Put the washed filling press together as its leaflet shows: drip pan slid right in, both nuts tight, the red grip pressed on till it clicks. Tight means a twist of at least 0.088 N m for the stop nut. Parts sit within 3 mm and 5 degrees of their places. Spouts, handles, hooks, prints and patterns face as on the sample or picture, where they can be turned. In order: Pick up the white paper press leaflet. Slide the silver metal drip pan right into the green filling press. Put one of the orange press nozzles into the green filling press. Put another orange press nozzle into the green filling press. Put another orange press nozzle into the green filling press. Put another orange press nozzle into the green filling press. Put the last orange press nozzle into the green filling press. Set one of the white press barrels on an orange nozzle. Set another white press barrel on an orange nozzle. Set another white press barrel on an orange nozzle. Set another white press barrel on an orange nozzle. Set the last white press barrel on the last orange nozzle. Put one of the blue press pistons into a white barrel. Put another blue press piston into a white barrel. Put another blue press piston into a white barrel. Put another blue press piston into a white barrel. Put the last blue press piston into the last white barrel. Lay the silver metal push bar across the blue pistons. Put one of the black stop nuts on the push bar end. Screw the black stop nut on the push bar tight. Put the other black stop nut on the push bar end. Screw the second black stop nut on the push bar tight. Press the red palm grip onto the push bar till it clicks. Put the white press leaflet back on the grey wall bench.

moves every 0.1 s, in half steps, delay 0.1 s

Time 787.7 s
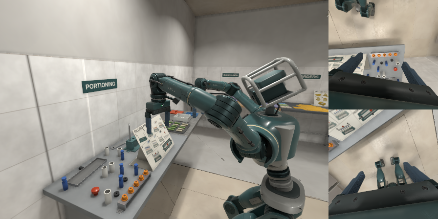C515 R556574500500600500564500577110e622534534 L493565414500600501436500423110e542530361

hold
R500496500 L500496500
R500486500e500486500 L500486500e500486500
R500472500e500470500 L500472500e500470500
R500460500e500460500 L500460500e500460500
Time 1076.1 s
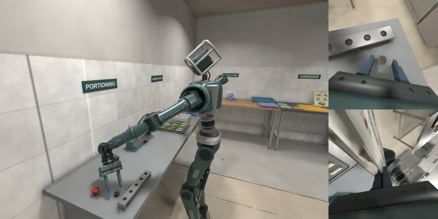C515 R593598636512568428580450466003e643523642 L437652417534582454420500440050e483569444

L504524494
L502514498
hold
hold
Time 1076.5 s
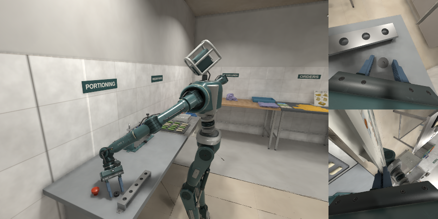C515 R593598636512568428580450466003e643523642 L438656416534582454420500440050e483572446

L500500500500500498475
hold
L498500502500500500500
L500500500
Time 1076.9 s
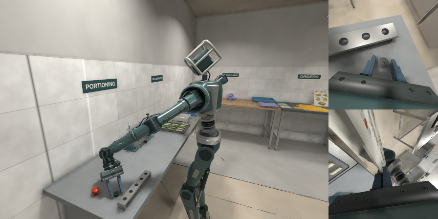C515 R593598636512568428580450466003e643523642 L438656416535582454420500440031e483572447

hold
hold
L500498500
L498488500500500500495
L500474502500498500500
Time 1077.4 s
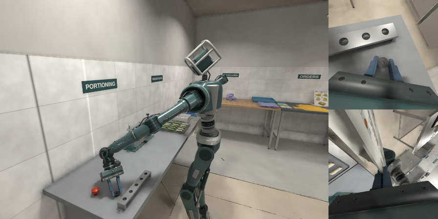C515 R593598636512568428580450466003e643523642 L438656416535582454420500440029e483571446

L502460510500492500500
L504450522500484500500
L503442548500474500500
L500438572500466500500
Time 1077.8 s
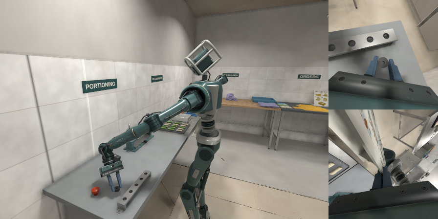C515 R593598636512568428580450466003e643523642 L439648418537582456424500435029e484567442

L498438586500464500500
L498440590500462500500e484478514
L500444592500462500500e482480516
L500446594500462498500
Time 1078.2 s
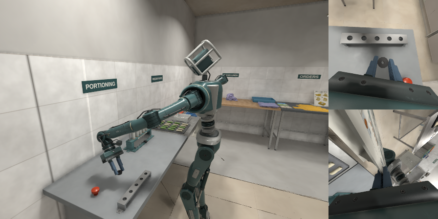C515 R593598636512568428580450466003e643523642 L438633438548582469446499416029e481561443

L500446594500462500500
L502448596500462500500
L504450596500462500500
L504452598500462500500
